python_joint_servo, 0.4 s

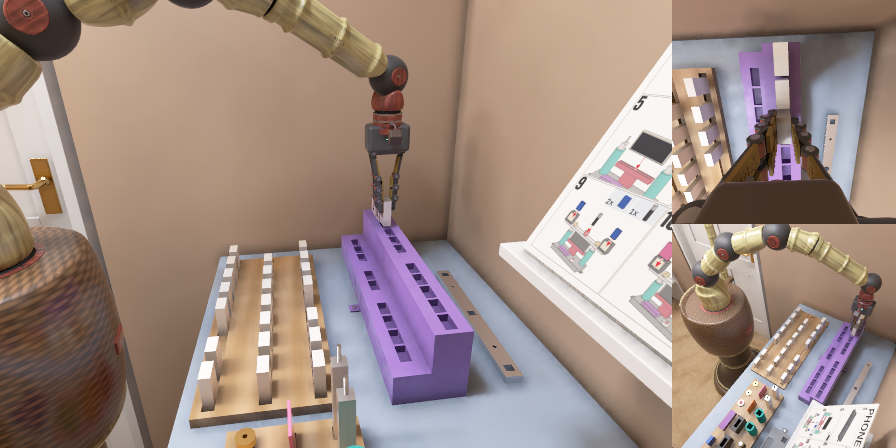R joints -9 46 15 59 0 60 -71, 782 120 985, 1 1 -100, 98 -18 0, 17. Torso joints 274. Base. Camera 395 -714 1303, 28 88 -38, 95 -31 -2
arm.servo_j([-0.156, 0.801, 0.264, 1.027, 0.006, 1.039, -1.237])
arm.gripper.move(0.017)
torso.move(0.274)
base.move(0.000, 0.000, 0.000)

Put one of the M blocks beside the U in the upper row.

arm.servo_j([-0.157, 0.805, 0.268, 1.028, 0.006, 1.030, -1.236])
arm.gripper.move(0.012)
